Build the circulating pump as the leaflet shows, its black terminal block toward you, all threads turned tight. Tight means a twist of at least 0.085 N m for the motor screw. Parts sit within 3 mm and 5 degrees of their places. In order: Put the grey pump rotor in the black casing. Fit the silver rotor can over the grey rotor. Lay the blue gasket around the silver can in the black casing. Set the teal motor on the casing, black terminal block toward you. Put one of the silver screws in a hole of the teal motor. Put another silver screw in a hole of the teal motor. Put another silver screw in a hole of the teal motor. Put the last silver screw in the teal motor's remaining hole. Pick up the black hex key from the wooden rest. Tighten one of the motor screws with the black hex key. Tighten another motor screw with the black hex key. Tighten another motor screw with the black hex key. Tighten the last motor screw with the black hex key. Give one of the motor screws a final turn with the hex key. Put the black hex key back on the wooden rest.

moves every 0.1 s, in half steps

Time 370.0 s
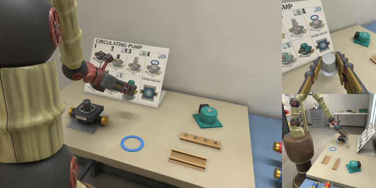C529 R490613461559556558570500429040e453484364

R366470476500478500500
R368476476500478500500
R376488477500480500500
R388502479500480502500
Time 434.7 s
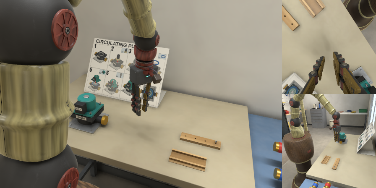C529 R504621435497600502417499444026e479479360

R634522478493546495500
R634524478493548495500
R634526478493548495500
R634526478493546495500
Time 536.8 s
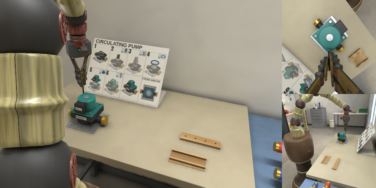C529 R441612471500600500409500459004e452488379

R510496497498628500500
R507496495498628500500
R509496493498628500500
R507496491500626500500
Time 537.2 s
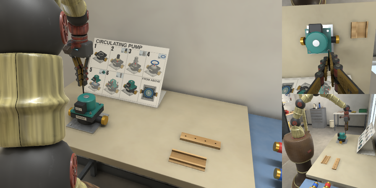C529 R442612471500600500406500535004e452488379

R507496491500626500500
R505496489498626500500
R505496489498628502500
R503496490498628502500
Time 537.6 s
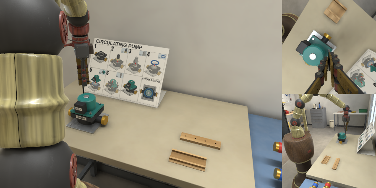C529 R443612469500600500467500594004e453488378

R501496490498628502500
R497496490498626500500
R497496490498626500500
R495496491498626500500
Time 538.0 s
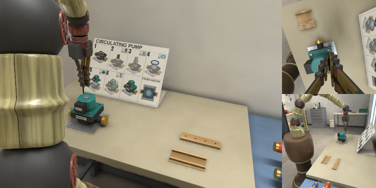C529 R443612468500600500552500585004e453487377

R495496491498620502500
R497496494500578500500
R499496494500534500500
R499496496
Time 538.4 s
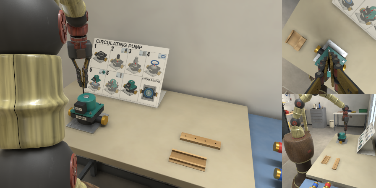C529 R442612467500600500594500534004e452487377

hold
hold
R501488496498492500500
R501482496500478500500
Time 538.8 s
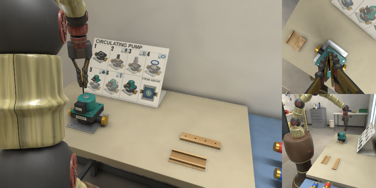C529 R442612467500600500594500534004e452487377

R504482497500440500500
R506490499500402500500
R506496503500380500500
R505498505502376500500
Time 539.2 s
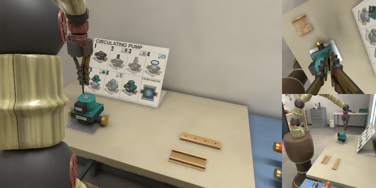C529 R443610468500600499560501580004e453487377

R503496506502376500500
R503496504502376500500
R501496504502374500500
R499496504502374500500
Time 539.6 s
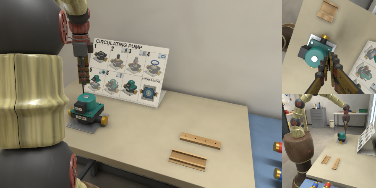C529 R443610469500600500477500597004e453487378

R497496505502374498500
R494496503500374498500
R494496501500374500500
R494496499500376500500
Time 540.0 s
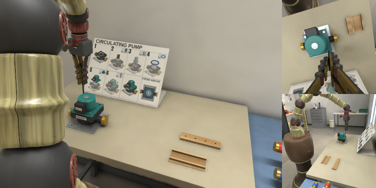C529 R442610470500600500411500545004e452488379

R494496497502376500500
R494496497502374500500
R493496495502374500500
R493496495502374500500
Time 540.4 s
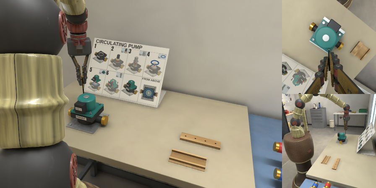C529 R441610470500600500408500460004e452488378

R495496493502376498500
R495496491500376498500
R496496488500374498500
R499496490500374500500
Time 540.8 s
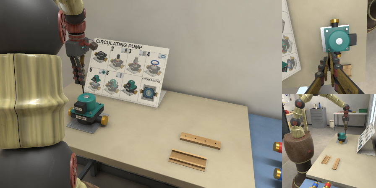C529 R440610469500600500471500404004e451488378

R501496490502374500500
R503496490502374500500
R505496489502374500500
R505498489500384500500
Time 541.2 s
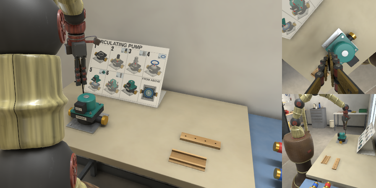C529 R440610468500600500555500417004e452487376

R503502494500424500500
R501504496500468500500
R502504498
R501504496
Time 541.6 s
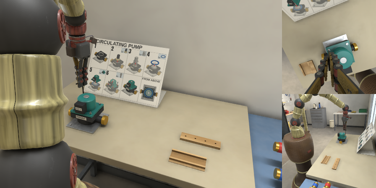C529 R440611468500600500580500440004e452487377

hold
hold
hold
R498496500500548500500
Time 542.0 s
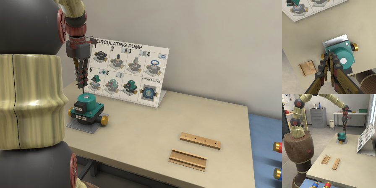C529 R441612467500600500580500440004e452487377

R496496503498598500500
R497496505498624500500
R499496504500626500500
R501496504500626500500
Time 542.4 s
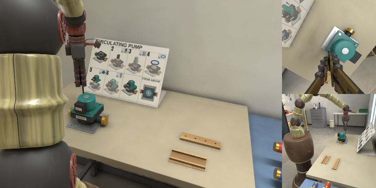C529 R440612469500600500517500401004e451488378

R503496504500626502500
R505496503500626502500
R505496503500628500500
R506496501498628498500
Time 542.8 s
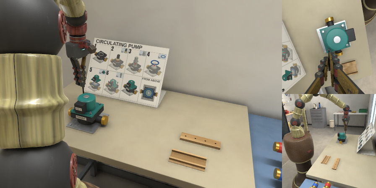C529 R440612470499600500435500424004e452489379

R506496501498628500500
R508496499500626500500
R510496497500626500500
R509496495500626500500
